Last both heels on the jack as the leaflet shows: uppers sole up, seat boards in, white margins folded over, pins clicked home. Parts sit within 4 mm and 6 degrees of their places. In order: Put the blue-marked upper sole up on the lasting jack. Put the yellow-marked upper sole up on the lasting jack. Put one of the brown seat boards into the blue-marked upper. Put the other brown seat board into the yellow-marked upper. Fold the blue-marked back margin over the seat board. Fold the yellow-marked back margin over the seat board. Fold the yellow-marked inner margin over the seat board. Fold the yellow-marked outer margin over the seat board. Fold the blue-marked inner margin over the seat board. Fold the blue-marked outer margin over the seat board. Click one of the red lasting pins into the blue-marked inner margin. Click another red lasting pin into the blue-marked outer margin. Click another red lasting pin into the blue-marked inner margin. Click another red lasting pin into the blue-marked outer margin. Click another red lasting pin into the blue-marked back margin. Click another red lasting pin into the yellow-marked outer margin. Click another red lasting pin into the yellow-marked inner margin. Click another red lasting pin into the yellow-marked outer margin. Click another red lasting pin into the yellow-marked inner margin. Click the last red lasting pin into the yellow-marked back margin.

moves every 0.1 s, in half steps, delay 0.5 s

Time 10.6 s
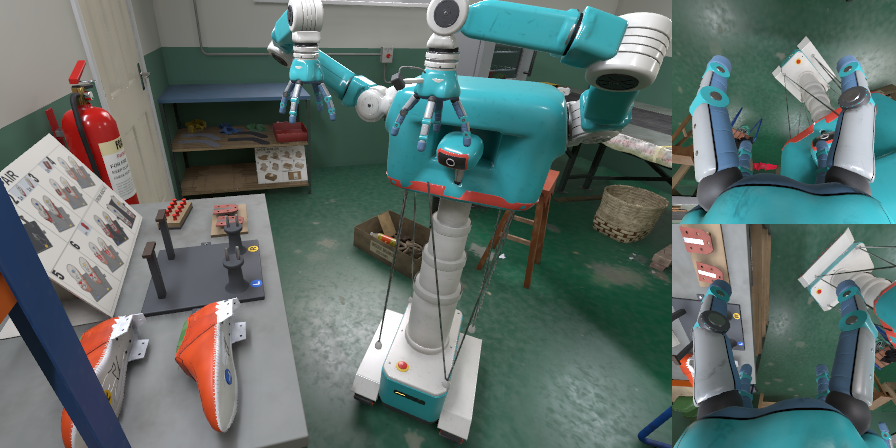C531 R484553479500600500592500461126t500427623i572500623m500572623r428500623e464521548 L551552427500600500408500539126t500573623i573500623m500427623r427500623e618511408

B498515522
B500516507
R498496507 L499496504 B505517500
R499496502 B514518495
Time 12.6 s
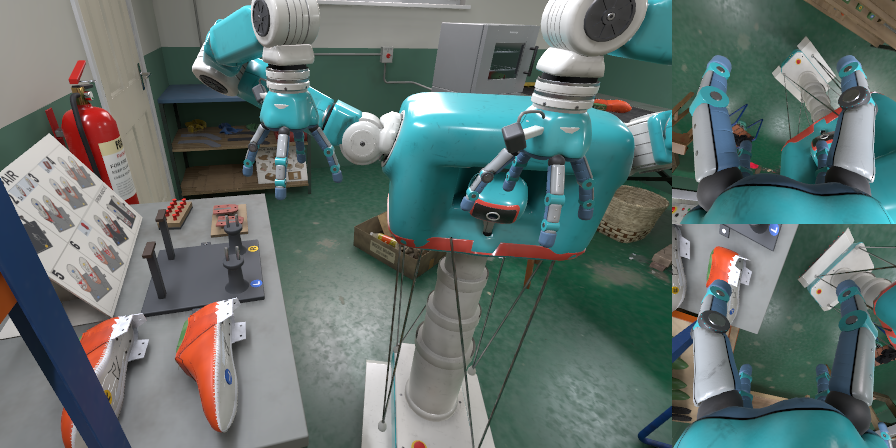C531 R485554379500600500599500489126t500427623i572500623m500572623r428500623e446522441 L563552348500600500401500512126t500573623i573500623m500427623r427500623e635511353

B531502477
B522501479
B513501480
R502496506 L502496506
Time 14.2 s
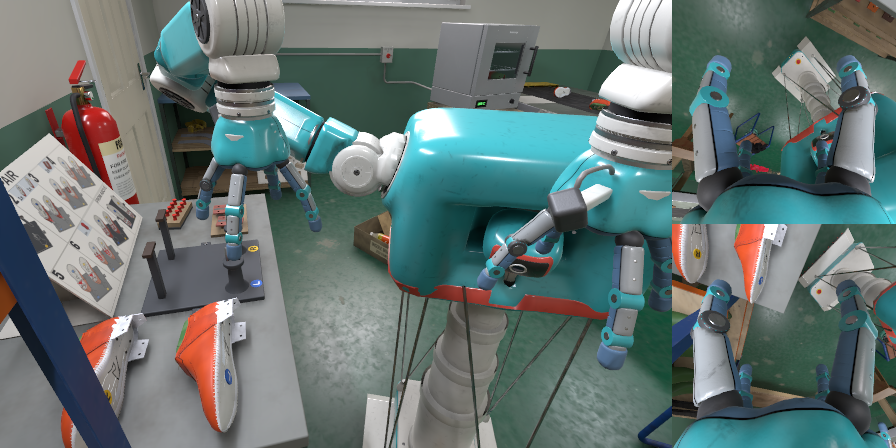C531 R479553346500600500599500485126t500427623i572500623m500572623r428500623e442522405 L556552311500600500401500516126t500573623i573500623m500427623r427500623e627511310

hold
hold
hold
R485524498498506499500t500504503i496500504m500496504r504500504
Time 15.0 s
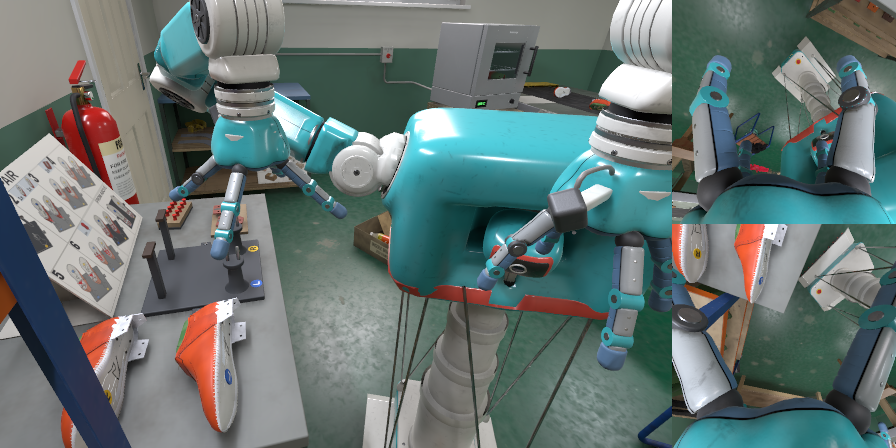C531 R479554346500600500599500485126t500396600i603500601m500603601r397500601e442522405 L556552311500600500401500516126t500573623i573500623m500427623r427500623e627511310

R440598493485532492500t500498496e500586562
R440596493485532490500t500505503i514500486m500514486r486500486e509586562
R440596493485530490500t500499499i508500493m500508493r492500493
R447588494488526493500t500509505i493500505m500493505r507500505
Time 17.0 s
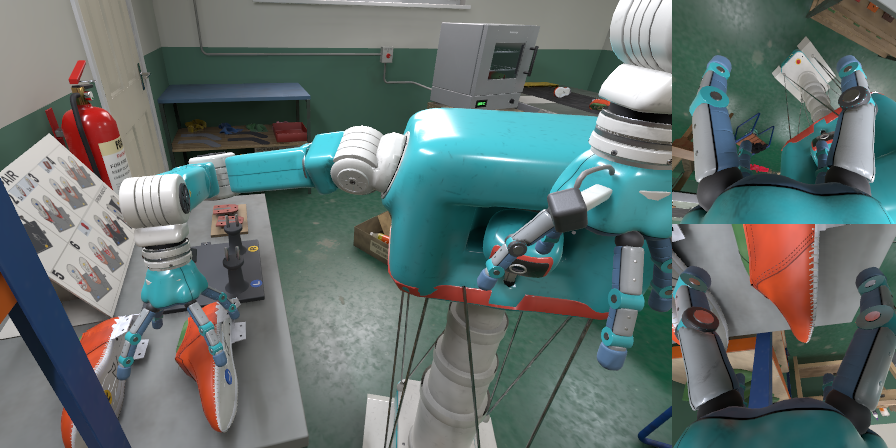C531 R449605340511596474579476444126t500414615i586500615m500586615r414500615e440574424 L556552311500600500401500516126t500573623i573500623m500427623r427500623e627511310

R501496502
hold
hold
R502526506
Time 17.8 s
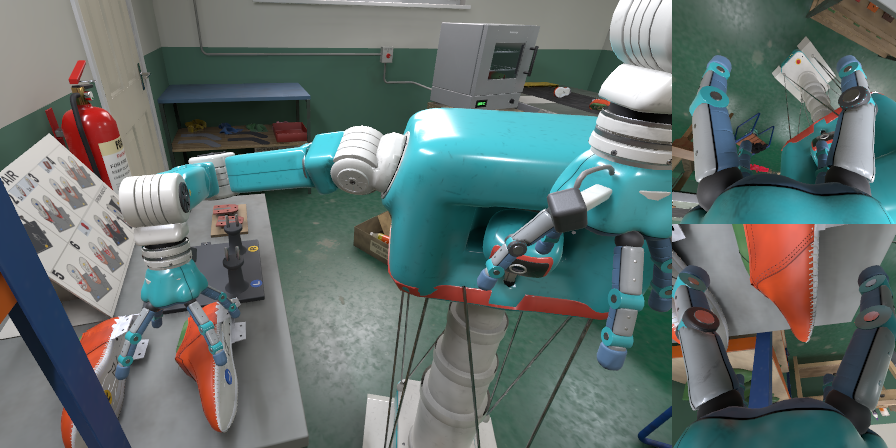C531 R449604340511596474579476444126t500413614i587500614m500587615r413500614e440574424 L556552311500600500401500516126t500573623i573500623m500427623r427500623e627511310

R502536508
R501518504
R501504502
hold
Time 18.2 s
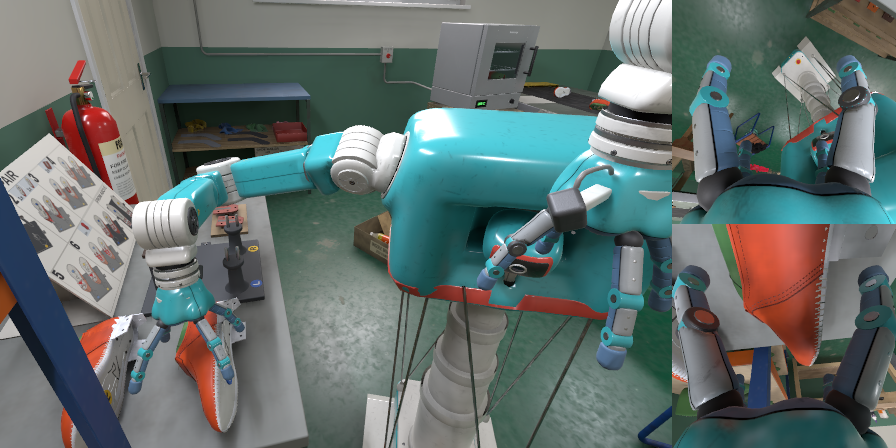C531 R450616342511596473580476445126t500413614i587500614m500587615r413500614e442579428 L556552311500600500401500516126t500573623i573500623m500427623r427500623e627511310

Rt500505503i495500503m500493504r506500504
Rt500513508i487500508m500486508r514500508
Rm500486508r514500508
Rt500498499i488500506m500488505r513500505
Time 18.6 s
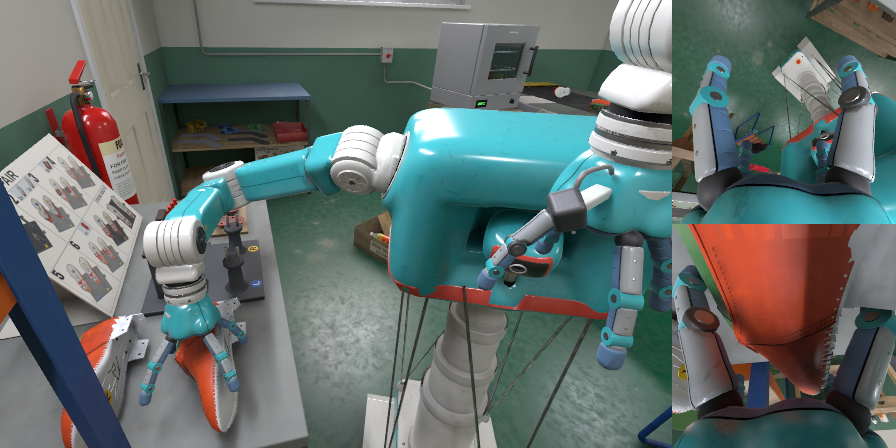C531 R450623343510596473580476446126t500413614i587500614m500587615r413500614e444582430 L556552311500600500401500516126t500573623i573500623m500427623r427500623e627511310

Ri488500503m500492502r511500502
Ri489500501m500502499r512500501
Ri487500500r513500500
Ri498500500r512500500
Ri502500500r512500500
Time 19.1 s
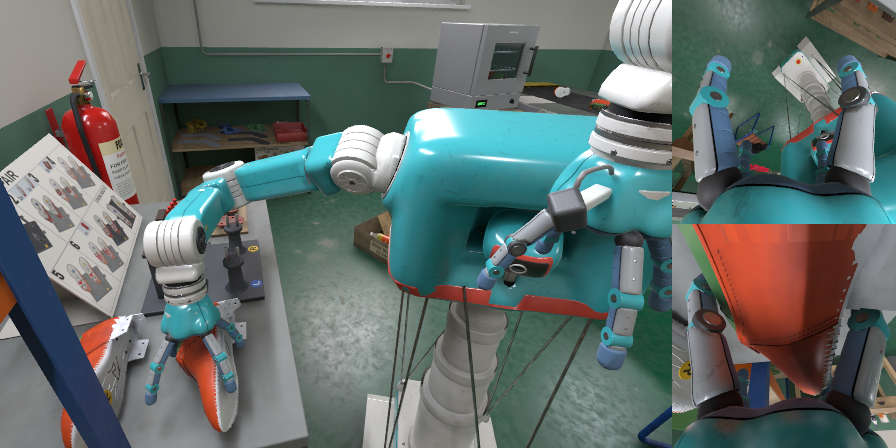C531 R450623343510596473581476446126t500421620i578500620m500576621r423500621e444582430 L556552311500600500401500516126t500573623i573500623m500427623r427500623e627511310

Rm500501499r512500500
Rr512500500
R501498502m500501500r512500500
Rt500514507i490500502m500494503r507500500
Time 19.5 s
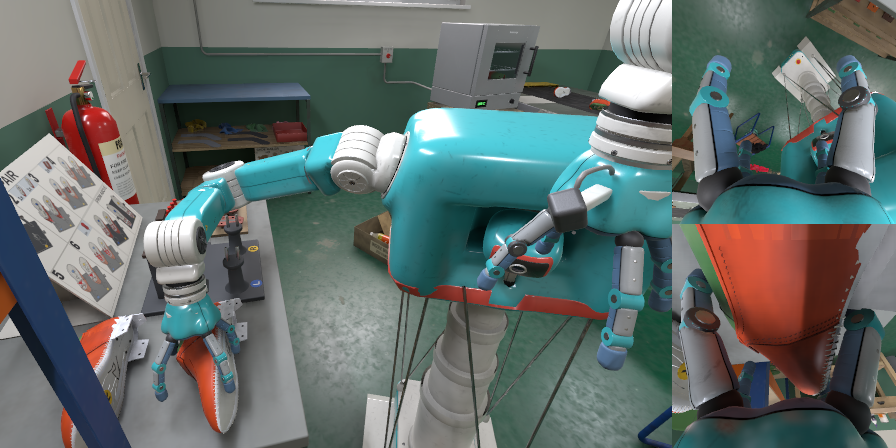C531 R450623343510596473581476446126t500416617i565500623m500575621r438500623e444582430 L556552311500600500401500516126t500573623i573500623m500427623r427500623e627511310

Rt500533510i468500502m500472507r523500495
Rt500512505i499500500m500495502r505500500
Rt500514505i484500502m500491503r509500498
Rt500526506i463500499m500470505r520500493
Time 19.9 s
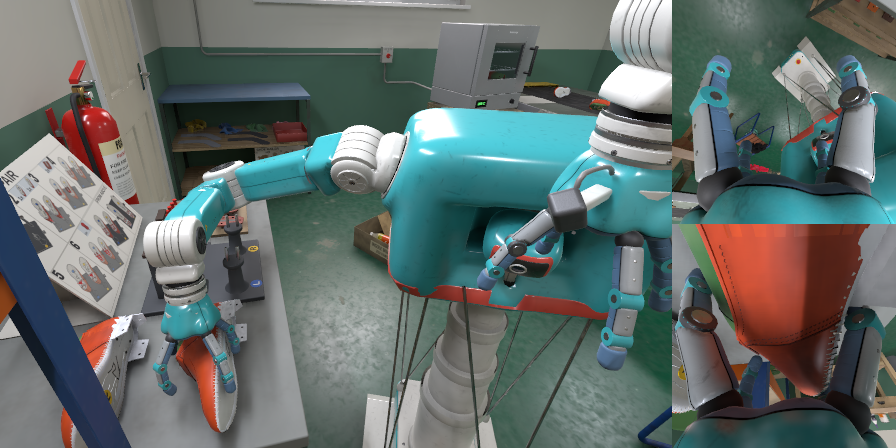C531 R450623343510596473580476446126t500416616i567500623m500576621r453500623e444582430 L556552311500600500401500516126t500573623i573500623m500427623r427500623e627511310

Rt500541505i444500491m501449501r535500481
Rt500543504i444500489m501449499r529500483
R500500500500500500500i445500489m501451498r526500485
Ri447500490m501451498
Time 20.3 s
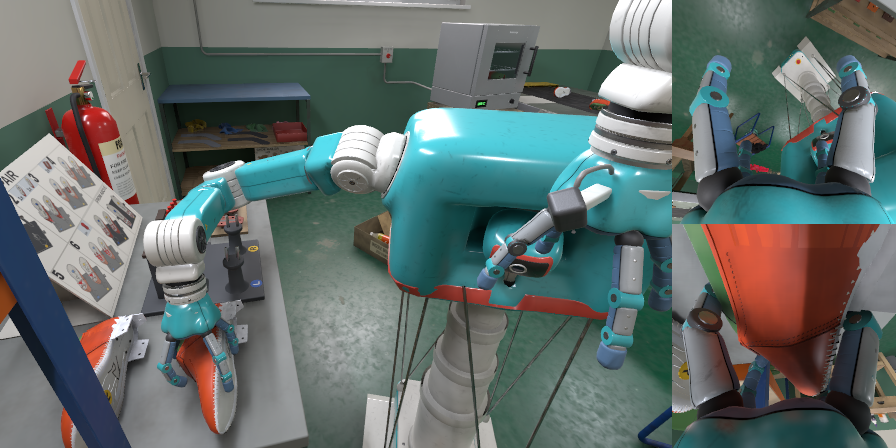C531 R450623343510596473581476446126t500426621i563500624m500570623r470500621e444582430 L556552311500600500401500516126t500573623i573500623m500427623r427500623e627511310

Rt500538503m502452498
Rm502452499r526500486
Rt500537503m502453498
Rm502453498
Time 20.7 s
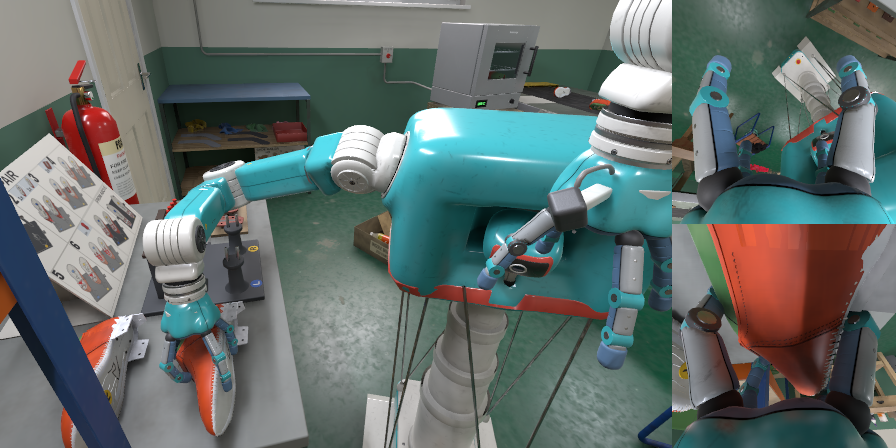C531 R450623343510596473581476446123t500430622i561500624m500566625r476500619e444582430 L556552311500600500401499516126t500573623i573500623m500427623r427500623e627511310

Rm503453498
Rm503454499r526500487
Rm503454499
Rm503454498r525500487
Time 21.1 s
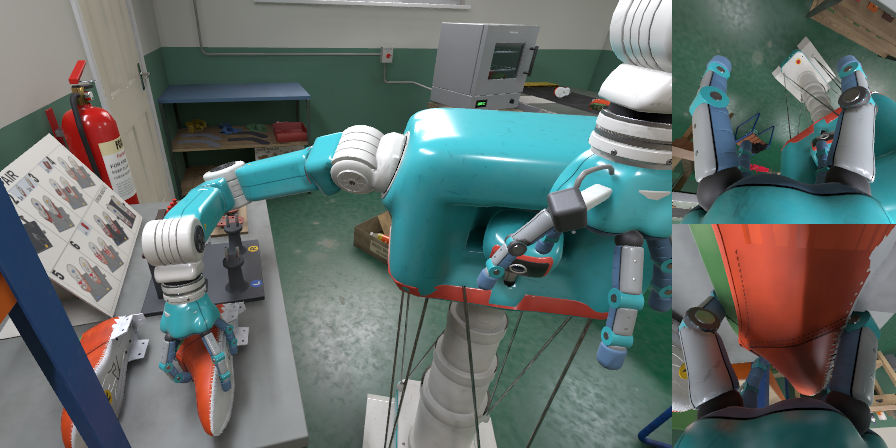C531 R450623343511595472580475446120t500431622i561500624m500565625r477500619e445583431 L556552311500600500401500516126t500573623i573500623m500427623r427500623e627511310

Rt501536503m504454498
Rm504454498
Rt501536504m504455499
Rt501536504m505455499r525500488
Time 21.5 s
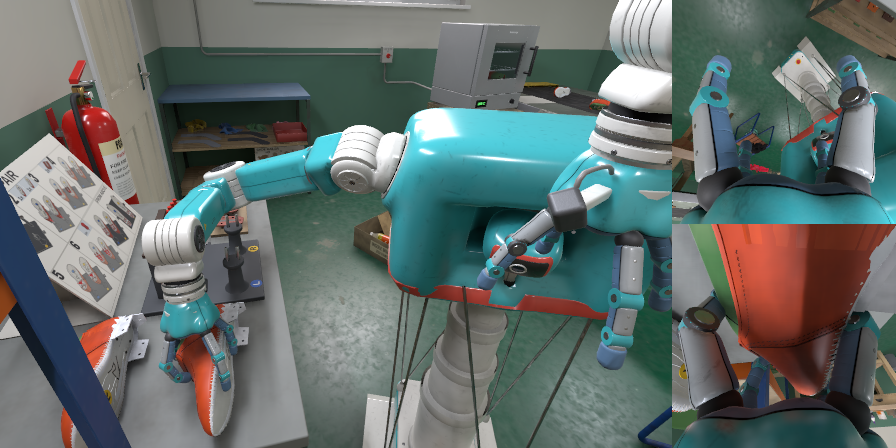C531 R450623343511595472580475446120t500431622i561500624m500564625r476500619e445583431 L556552311500600500401500516126t500573623i573500623m500427623r427500623e627511310

Rt501536504m505455499
Rt501536504i446501490m505455499
Rt501536504i446501490m505455499
Rt501536504i446501490m506455499r524500488
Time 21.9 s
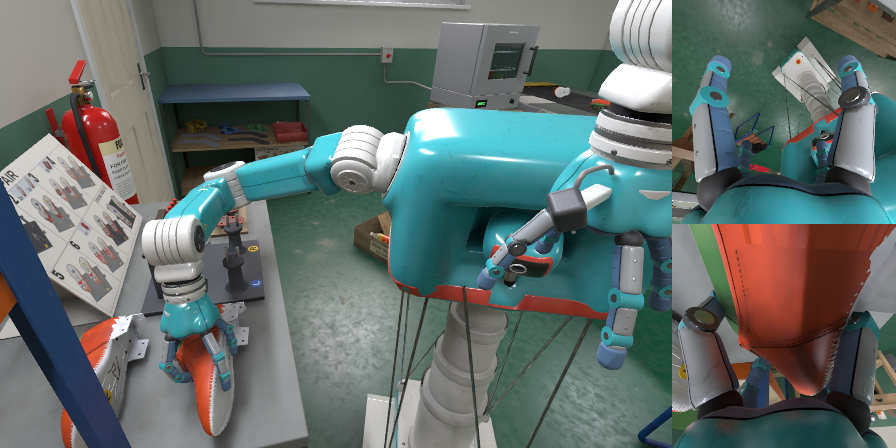C531 R450623343511595472580475446119t500431622i561500624m500564625r476500619e445583431 L556552311500600500401500516126t500573623i573500623m500427623r427500623e627511310

Rt501535504m506456499
Rt501535504i446501490m506456499r524500489
Rt501535504i446501490m506456499
Rt501535504i446501490m506456499r523500489
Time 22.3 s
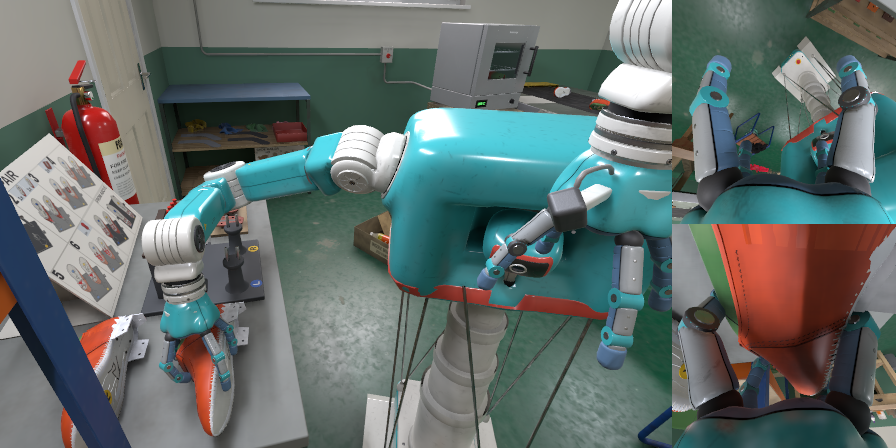C531 R450623343511595472580475446120t500431622i561500624m500564625r476500620e445583431 L556552311500600500401500516126t500573623i573500623m500427623r427500623e627511310

R502498501t501535504i446501490m506456499
R501476502499504498500t501535504i446501490m506456499r523500490
R498448507495510491500t501535504i446501490m507456499
R490420523485524477500t501535504i446501490m507457499
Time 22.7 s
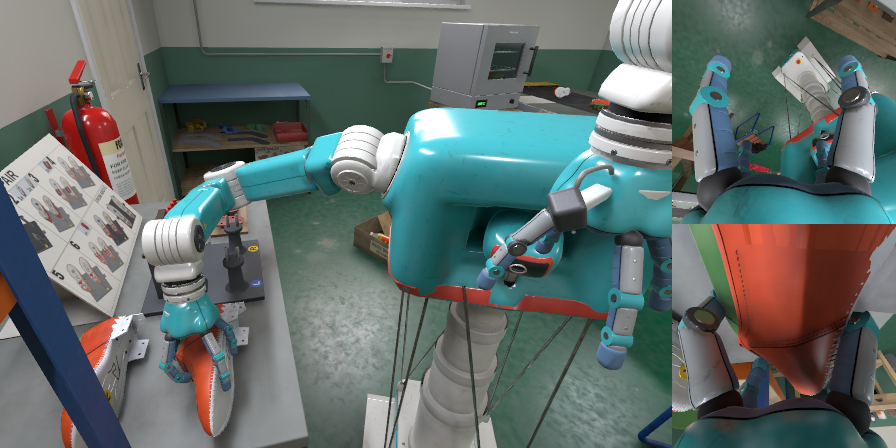C531 R450623343511595472580475446120t500431622i561500624m500564625r476500620e445583431 L556552311500600500401500516126t500573623i573500623m500427623r427500623e627511310

R483408546478534465500t501535504i446501490m507457499
R477416560474540459500t501535504i446501490m507457499
R475430567473544455500t501535504m507458499r523500490
R475442569473544453500t501535504m507458499r522500490
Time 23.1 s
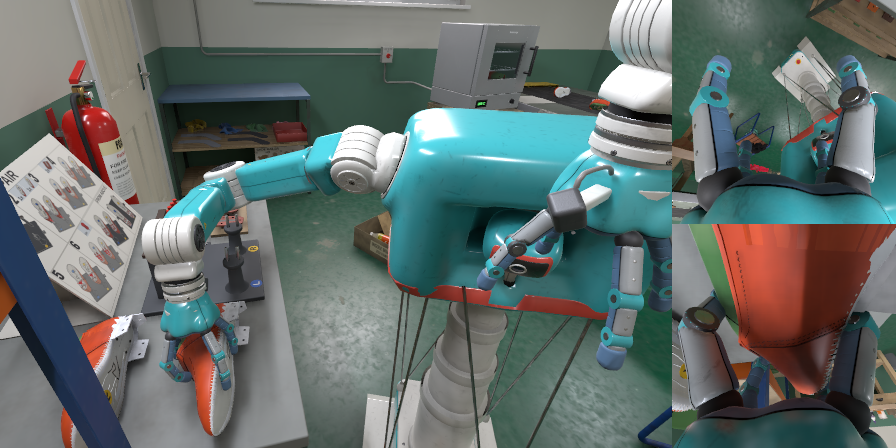C531 R450622343512595472579474445119t500431622i561500624m500564625r476500620e445582431 L556552311500600500401500516126t500573623i573500623m500427623r427500623e627511310

R475450569473542453500t501535504m507458499
R478456570473542455500t501535504m507458499
R478460572473544455500t501534504m507458499
R477466575471544454500t501534504m508458499r522500491
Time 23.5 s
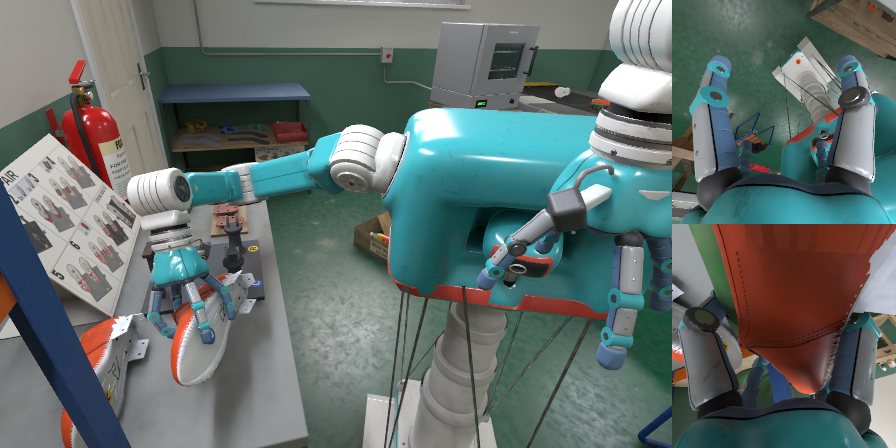C531 R447604350525585454557448436119t500431622i561500624m500563625r476500620e452586441 L556552311500600500401500516126t500573623i573500623m500427623r427500623e627511310

R477470575471542454500t501534504m508459499
R476474579473542455500t501534504m508459499r521500491e570528520
R475478582473542455500t501534504m508459499
R475492583474540457500t501534504m508459499
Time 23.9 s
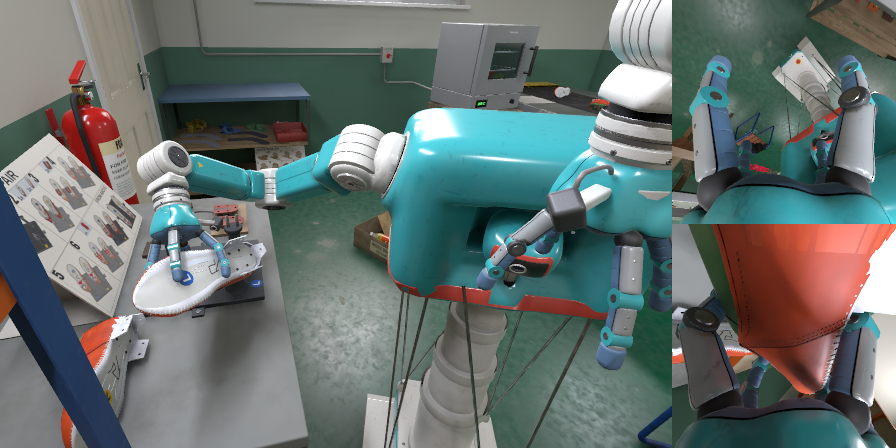C531 R442593364532562429513423438119t500431622i561500624m500563625r476500620e466595453 L556552311500600500401500516126t500573623i573500623m500427623r427500623e627511310

R476506579477536463500t501534504m508459499
R484518556482526472500t501534504i445500490m508460499
R491524529489516482500t501534504m508460499r520500492
R498516509495508491500t501534504m508460499
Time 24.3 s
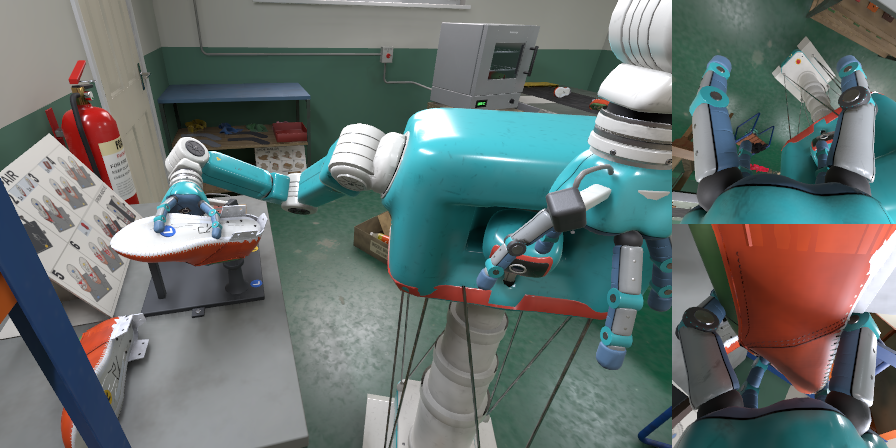C531 R436586380522535409466415459119t500431622i561500624m500563625r476500621e482601459 L556552311500600500401500516126t500573623i573500623m500427623r427500623e627511310

Rt501534504m509460499
R502496499t501534504m509460499
R500496500t501534504m509461499
Rt501534504m509461499
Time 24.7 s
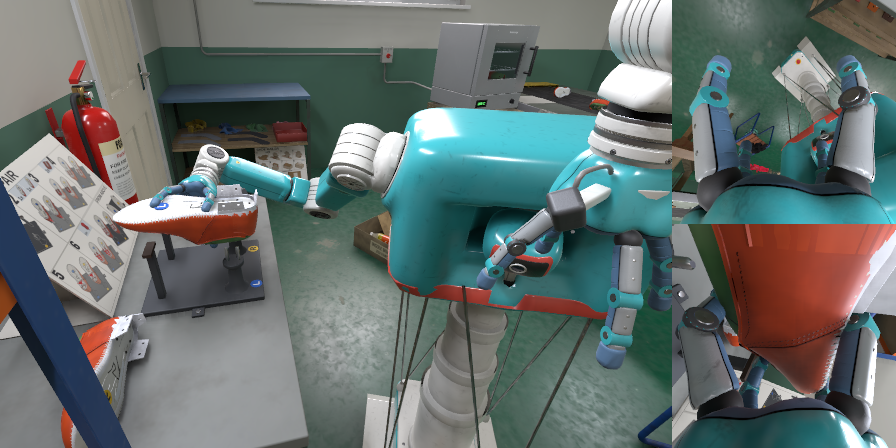C531 R430587396504515401436424486119t500431622i561500624m500563625r476500621e496605462 L556552312500600500401500516126t500573623i573500623m500427623r427500623e627511310

Rt501534504m509461499
Rt502534504m509461499r519500493
Rt502534504i445500489m509461499
Rt502534504m509461499
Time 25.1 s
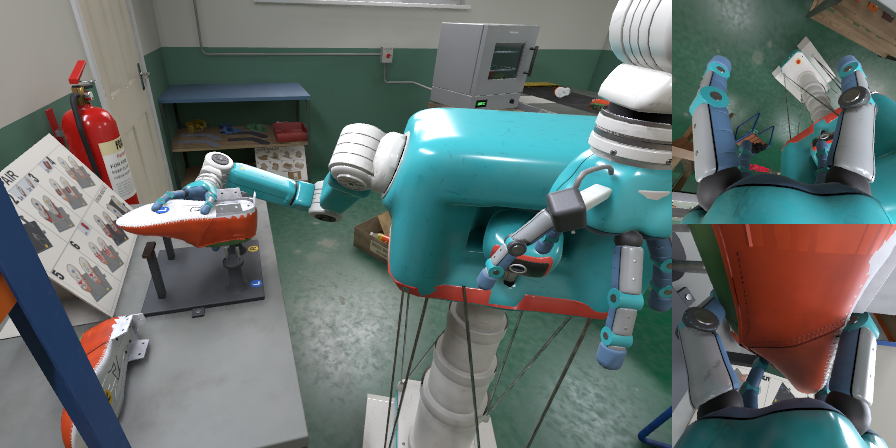C531 R429590397501513401433427490119t500431622i561500624m500563625r476500621e498606461 L556552311500600500401500516126t500573623i573500623m500427623r427500623e627511310

R502496499499500498500t502534504m509462499
R500496500t502534504m509462499
R496498499498500499500t502534504m509462499
R491498498t502534504m510462499
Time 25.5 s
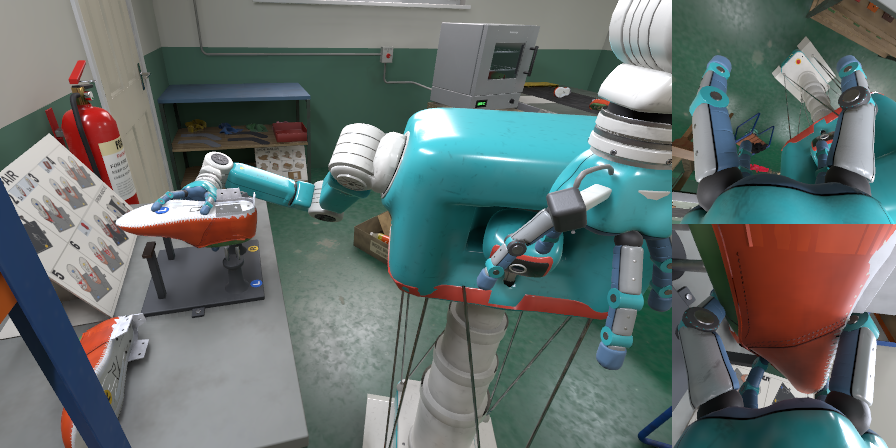C531 R429590397501513401433426490119t500431622i561500625m500563625r476500621e498606461 L556552311500600500401500516126t500573623i573500623m500427623r427500623e627511310

R491498496496500501500t502534504m510463499r519499493
R491498496496500501500t502534504m510463499r519499493
R491500496496500499500t502534504i445499489m510463499r519499493e492510488
R496502499t502534504i445499489m510463499r519499493
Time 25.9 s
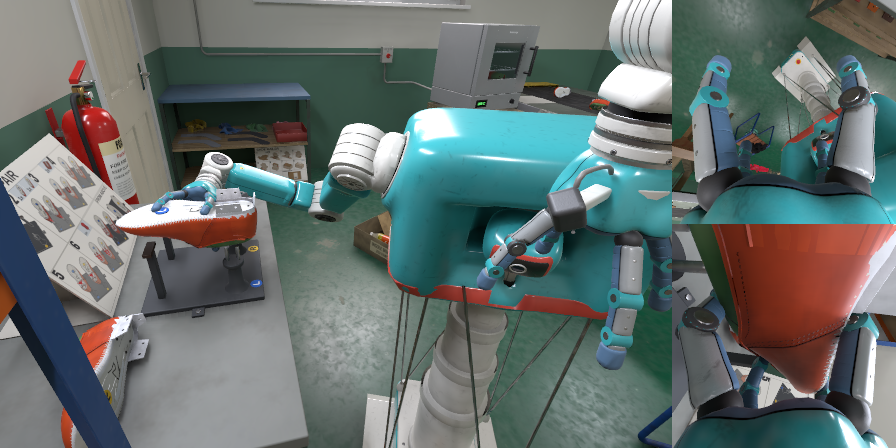C531 R429590397501513401433427490118t500431621i560500625m500562625r475500621e498606461 L556552311500600500401500516126t500573623i573500623m500427623r427500623e627511310

R500506500t502534504i445499489m510464499r519499492
R502508501t502534504i445499489m510464499r519499492
R501508502t502534504i445499489m510464499r519499492
R500508500t502534504i445499489m510464500r519499493
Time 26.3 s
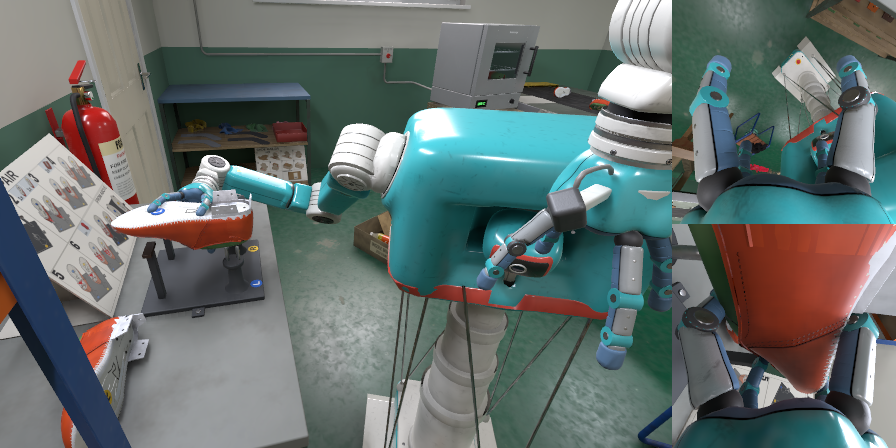C531 R427590396501510401433426492118t500431621i560500625m500562625r475500621e496607460 L556552311500600500401500516126t500573623i573500623m500427623r427500623e627511310

R502506499t502534504i445499489m510464500r519499493
R502506501t502534504i445499489m510464500r519499493
R501508502t502534504i445499489m510465499r519499492
R501508502t502534504i445499489m510465499r519499492
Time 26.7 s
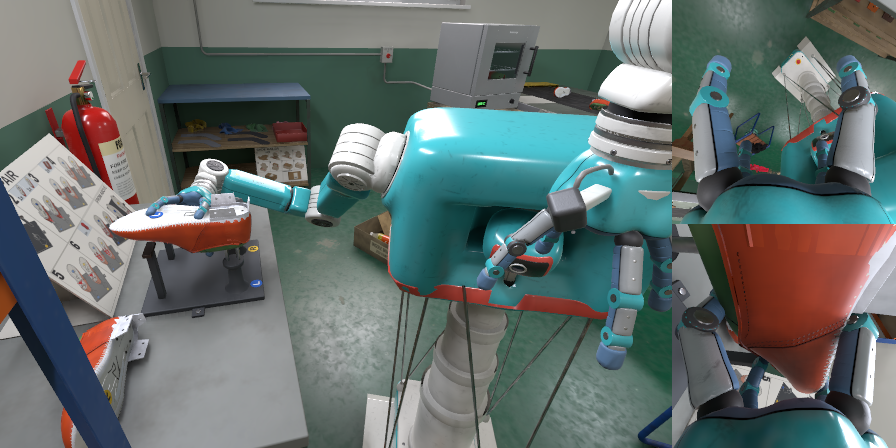C531 R427592396501509400433426492118t500431621i560500625m500562625r475500621e496609458 L556552311500600500401500516126t500573623i573500623m500427623r427500623e627510310

R500506500t502534504i445499489m510465499r520499492
R500506500t502535504i445498489m510465500r520499492
R501508502t502535504i445498489m510465500r520498492
R502508501t502534504i445498489m510465500r520498492
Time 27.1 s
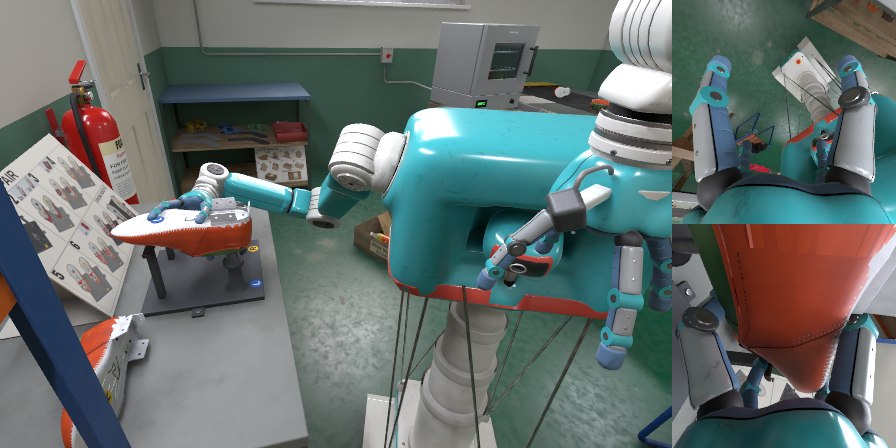C531 R427594396501509400433426492118t500431621i560500625m500562625r475500622e497609458 L556552311500600500401500516126t500573623i573500623m500427623r427500623e627510310

R502506499t502534504i445498489m509466500r520498492
R500506500t502534504i445498489m509466500r520498492
R501506502t502534504i445498489m509466500r520498492
R501506502t502534504i445498489m509466500r519498492
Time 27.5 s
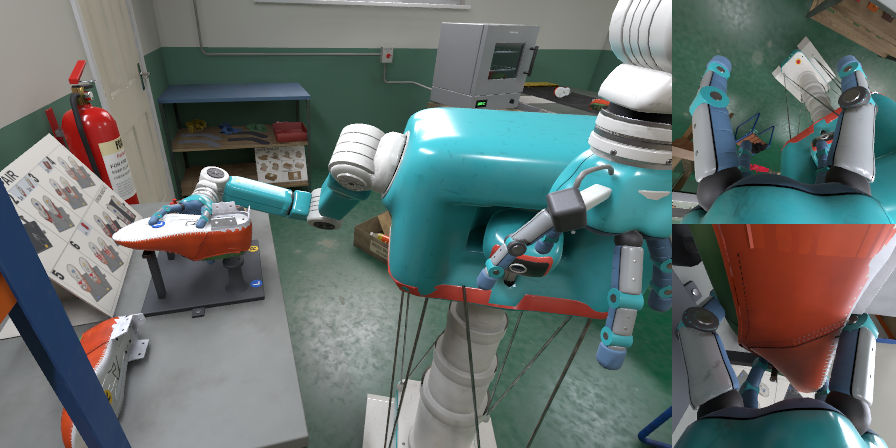C531 R426597396501509400433426492117t500431621i560500625m500562625r475500622e497610457 L556552311500600500401500516126t500573623i573500623m500427623r427500623e627510310

R500496500t502534504i445498489m509466500r519498492
Rt502534504i445498489m509466500r519498492
Rt502534504i445498489m509466500r519498492
Rt502534504i445498489m509466500r519498493
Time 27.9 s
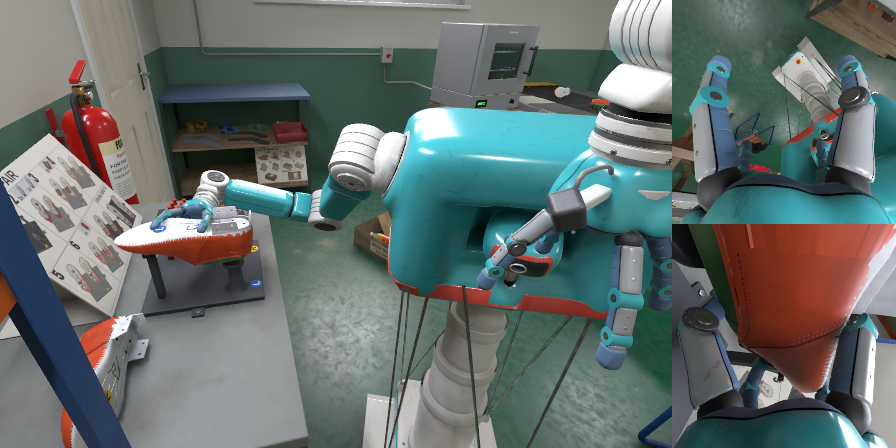C531 R426599396501509400434426493118t500431621i560500625m500562625r475500622e498611457 L556552311500600500401500516126t500573623i573500623m500427623r427500623e627510310

Rt502534504i445497488m509466500r519498492
Rt502534504i445497488m509466500r519498492
R500498500500500500500t502532505i449497492m504468501r518498493
R500500500t501514504i476499501m503486502r508499498
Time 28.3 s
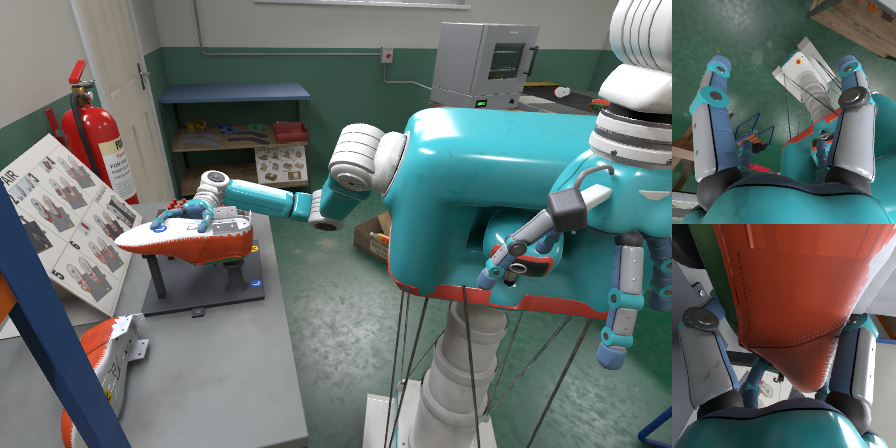C531 R427599396501509400433426492118t500431621i560500625m500562625r475500622e498611457 L556552311500600500401500516126t500573623i573500623m500427623r427500623e627511310

R500504500t500499500i501500500m500501500r500500501
Rt500499500i501500500m500502500r498500500
Rt500502500i499500500m500499500r500500499
R498504501t500502501i499500501m500500501r499500500
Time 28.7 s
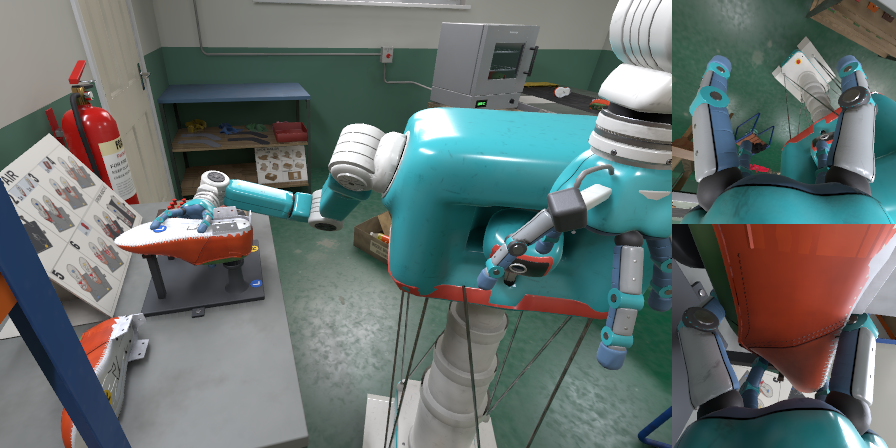C531 R427599396501509400434426493117t500431621i560500625m500562625r475500622e498611457 L556552311500600500401500516126t500573623i573500623m500427623r427500623e627510310

R496504501t500499500i501500501m500502500r496500500
R494504500t500496501i512500498m500514495r480500501
R493504498t500500503i506500499m500509497r482500501
R495502497i510500497m500514493r472500501
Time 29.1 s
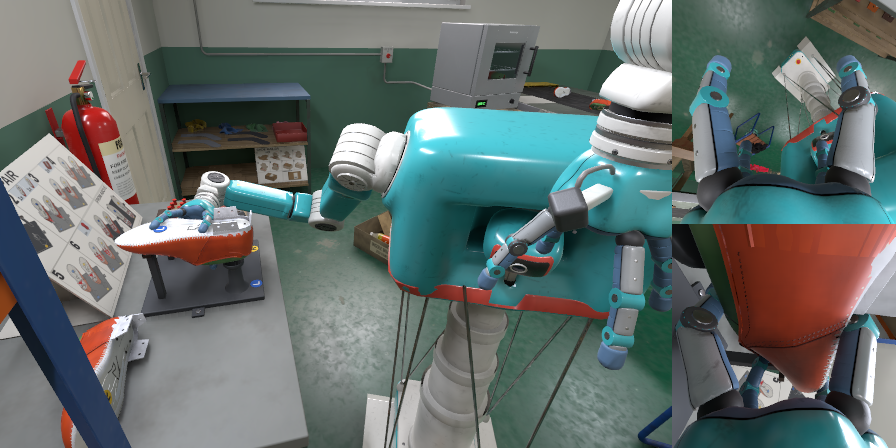C531 R427599396501509400434425493124t500427620i563500624m500564625r474500623e498611457 L556552311499600500401499516126t500573623i573500623m500427623r427500623e627510310

Rt500498499i512500493m500511493r466500499
Rt500498498i512500493m500506496
Ri507500494m500500499r484500498
Rt500501501m500496503
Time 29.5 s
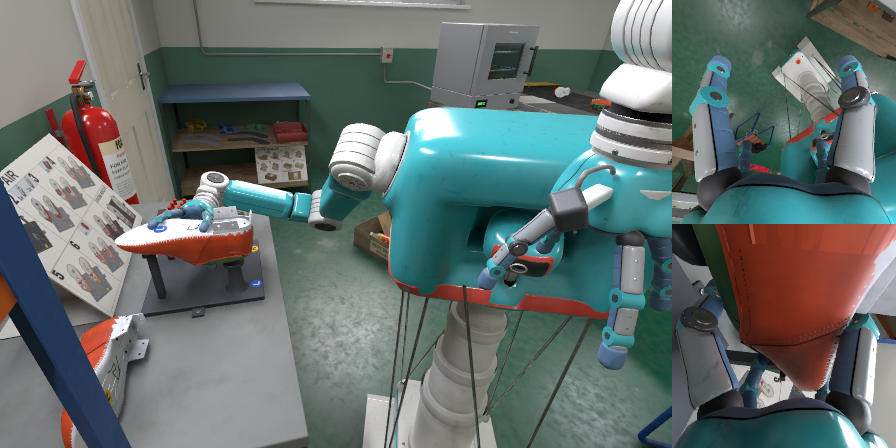C531 R426600396501509400434426493126t500425620i570500624m500569624r468500623e497611456 L556552311499600500401499516126t500573623i573500623m500427623r427500623e627510310

R501498502t500503502i500500499m500494504
R495496514i495500503m500493504
R488492530i491500505m500494503
R484486542509500502500i490500506
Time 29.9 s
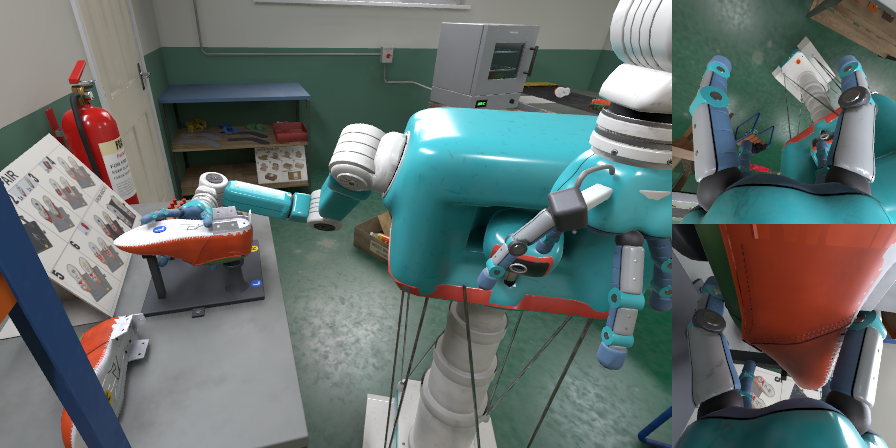C531 R425600395501509400433426492126t500423621i585500617m500583617r432500624e497611456 L556552311500600500401500516126t500573623i573500623m500427623r427500623e627510310

R485482545520500505500i491500505
R491476542524500506500i493500504
R497472534524500504500e489460530
R501466525522500504500e492464525
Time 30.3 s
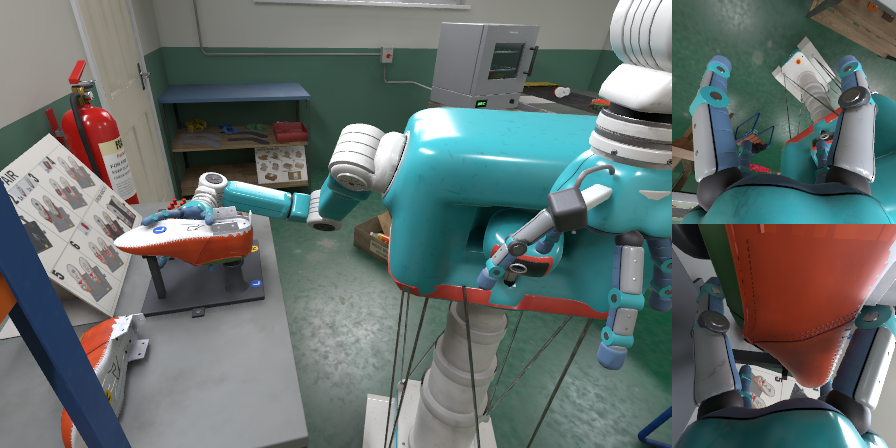C531 R425600396501509400433426493126t500425622i586500615m500577621r426500622e496610457 L556552311500600500401500516126t500573623i573500623m500427623r427500623e627510310

R505460517521498507500
R505448511520496513500
R504434501520492519500
R505414488525486531500e470444521
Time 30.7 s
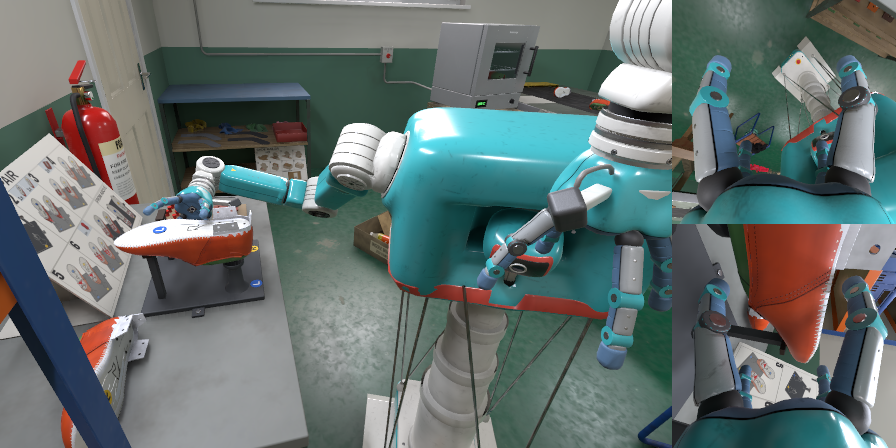C531 R422597405501521402436425484126t500426623i576500621m500574622r426500622e494603463 L556552311500600500401500516126t500573623i573500623m500427623r427500623e627510310

R512398474534478541500e458426520
R523400454540470547500e441436504
R533416437542466547500e431440490
R538440425543462544500e432434485
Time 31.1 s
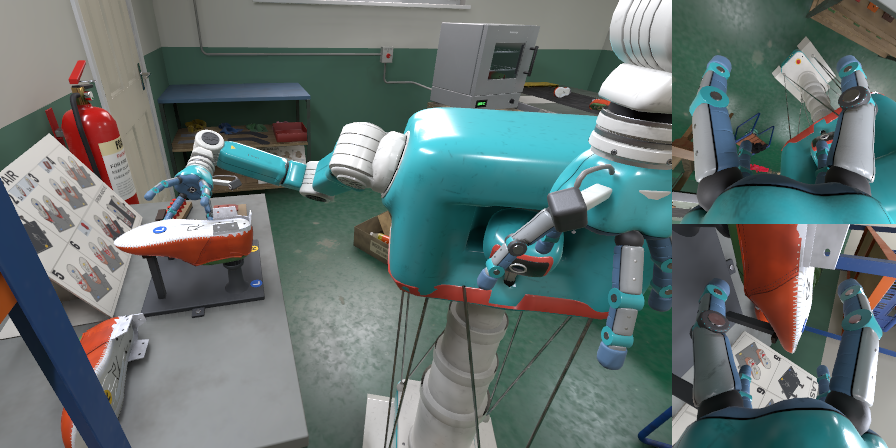C531 R423589410500536407441425471126t500426622i573500622m500574622r426500622e492594469 L556552311500600500401500516126t500573623i573500623m500427623r427500623e627510310

R542462418545458542500e421446468
R545480415544454540500e418448456
R545494413543450536500e419438447
R547508413543446528500e417440431
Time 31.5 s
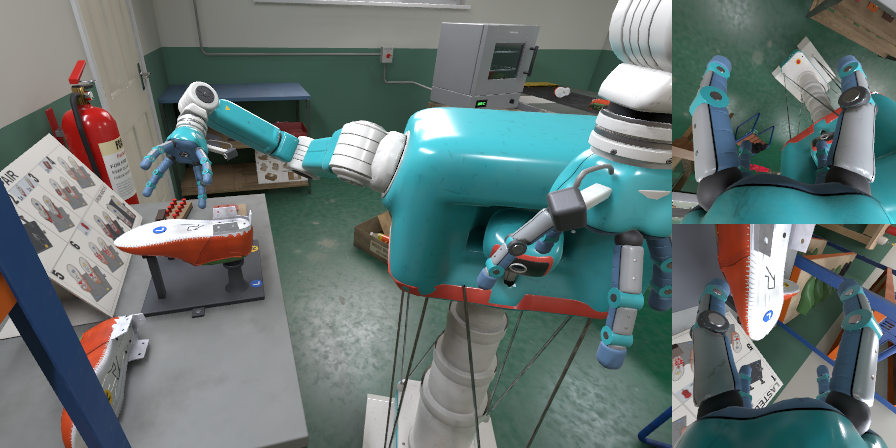C531 R426570404501557418470422445126t500426622i573500622m500574622r426500622e483580472 L556552311500600500401499516126t500573623i573500623m500427623r427500623e627510310

R547514413544444523500e414444413
R548520408543444520500e421432401
R550526403542442516500e429430383
R553528405538444510500e444426376
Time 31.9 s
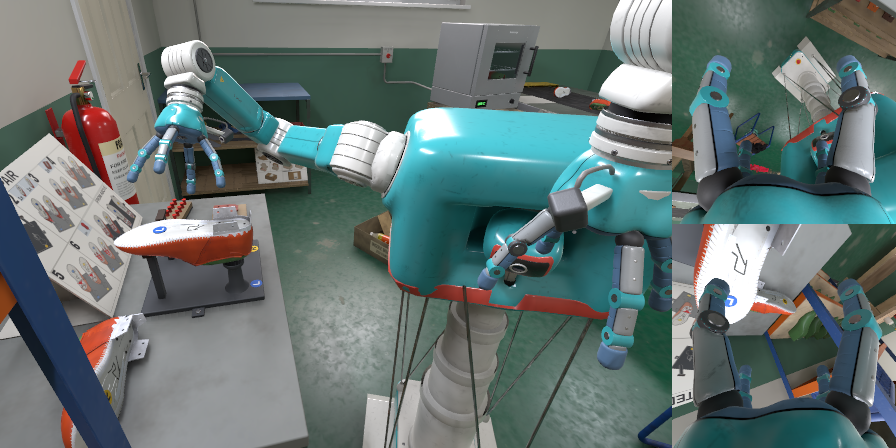C531 R435562388500581441514442420126t500426622i573500622m500574622r426500622e466567466 L556552311500600500401500516126t500573623i573500623m500427623r427500623e627511310

R549528412533452508500e461432378
R540520433526464503500e477446401
R529506453515476500500
R516500475508488500500
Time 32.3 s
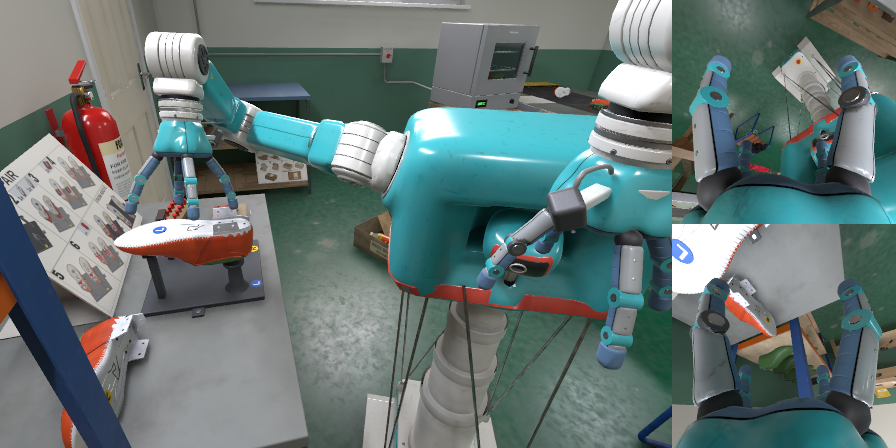C531 R446566369501596471557476421126t500426622i573500622m500574622r426500622e448553448 L556552311500600500401500516126t500573623i573500623m500427623r427500623e627510310

R504498493502496499500
R500498500
hold
hold
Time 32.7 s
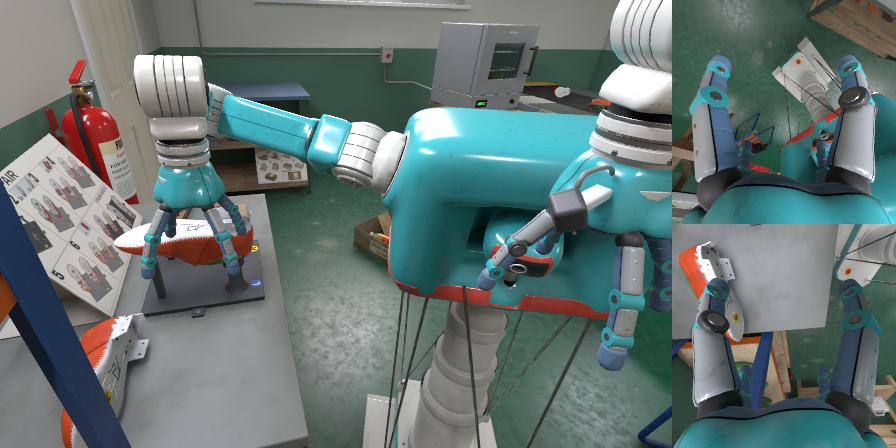C531 R455572353500600495581497441126t500426622i573500622m500574622r426500622e439539422 L556552311500600500401499516126t500573623i573500623m500427623r427500623e627510310

hold
hold
R499498504500498500500
R498498507e497516503
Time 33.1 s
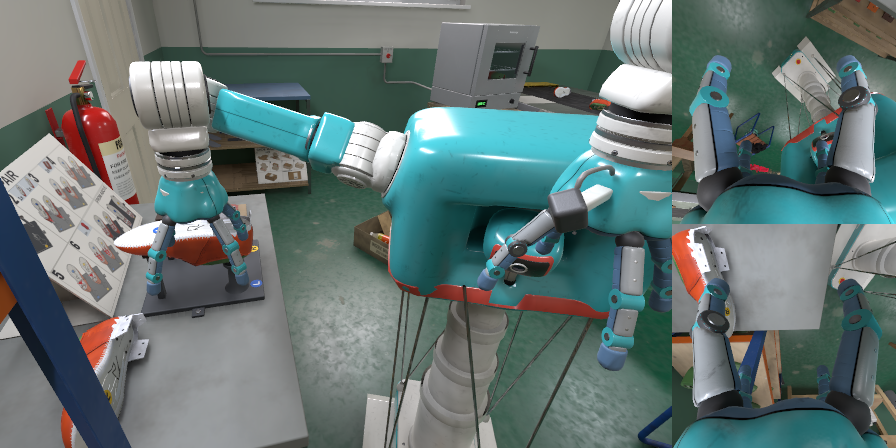C531 R458572348500600501585500448126t500426622i573500622m500574622r426500622e438535418 L556552311500600500401500516126t500573623i573500623m500427623r427500623e627510310

R498498509500496500500e494526502
R498498509500494500500e493528498
R500498506500494500500e493528496
R501500504500492500500e492530494
R503502503500492500500e493532489
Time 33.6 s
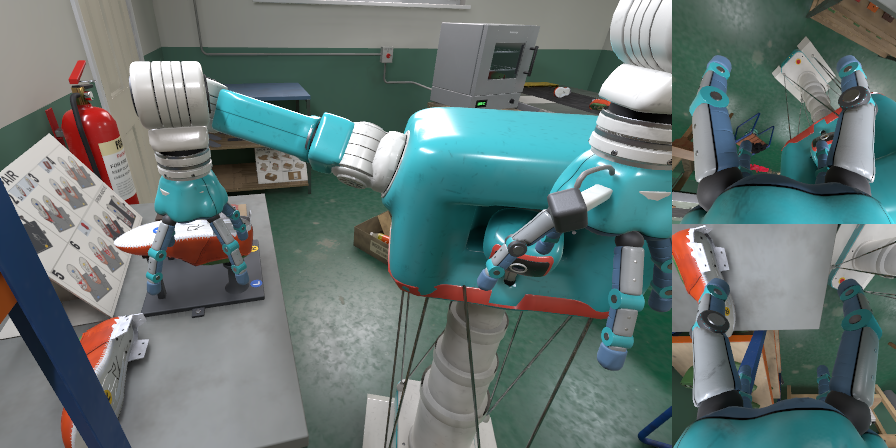C531 R458572349500600500586500449126t500426622i573500622m500574622r426500622e438535418 L556552311500600500401499516126t500573623i573500623m500427623r427500623e627510310

R506502500499490498500e494530485
R508500498499490498500e494526485
R507500496500490500500e494522485
R505500496500492500500e496518485
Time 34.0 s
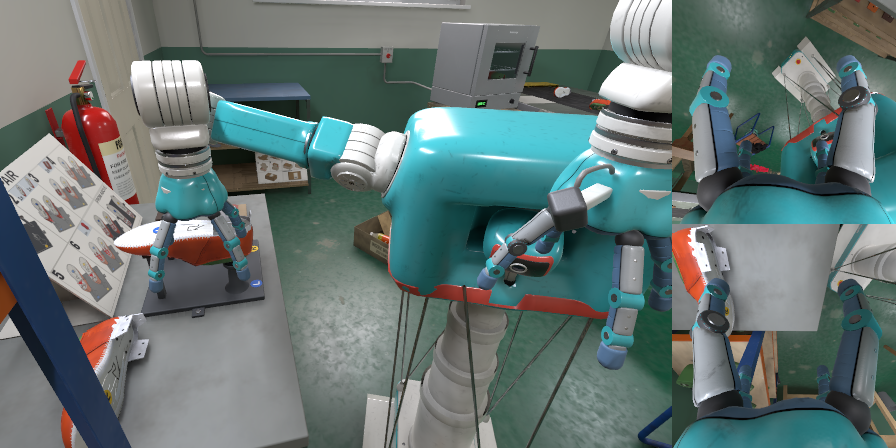C531 R458572350500600500587500451126t500426622i573500622m500574622r426500622e437541417 L556552311500600500401499516126t500573623i573500623m500427623r427500623e627510310

R504498499500494500500e497512490
R504498499e498510492
hold
hold
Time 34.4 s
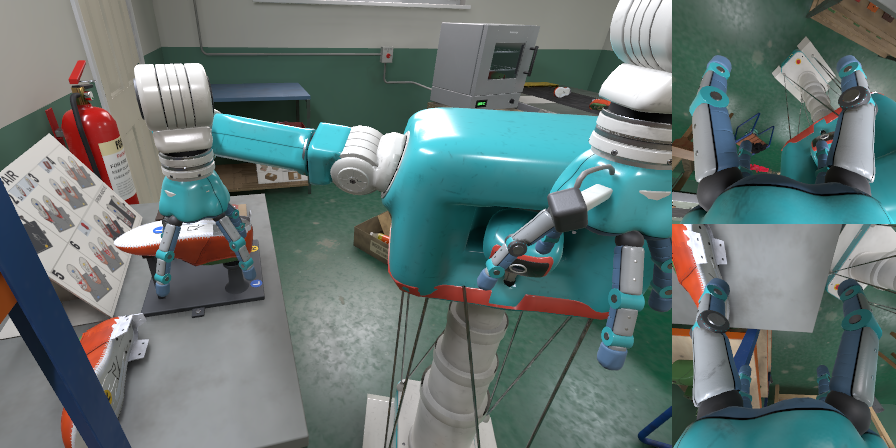C531 R459573350500600500591500458126t500426622i573500622m500574622r426500622e436547415 L556552311500600500401499516126t500573623i573500623m500427623r427500623e627510310

hold
R473510491t500492496i508500496m500508496r492500496e503490510
R443526480t500487492i513500492m500513492r487500492e505482517
R417536471496504499500e504488515
